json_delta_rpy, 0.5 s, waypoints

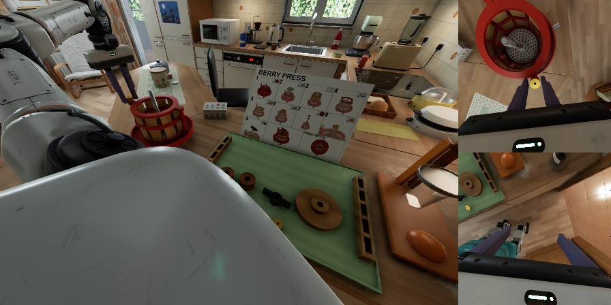R 330 -280 347, 0 0 -100, 0 -100 0, 128. L 99 783 195, 0 0 -100, -91 -41 0, 34. Base. Head 58 44. Camera 114 69 471, 38 61 -69, 85 -53 0

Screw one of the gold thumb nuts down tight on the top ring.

{"right": {"position": {"x": -0.3, "y": -0.1, "z": 0.1}}, "left": {"position": {"x": 0.0, "y": 0.0, "z": 0.8}, "rotation": {"roll": 0.0, "pitch": 0.0, "yaw": 59.3}}, "head": {"pan": -0.1, "tilt": 0.0}}
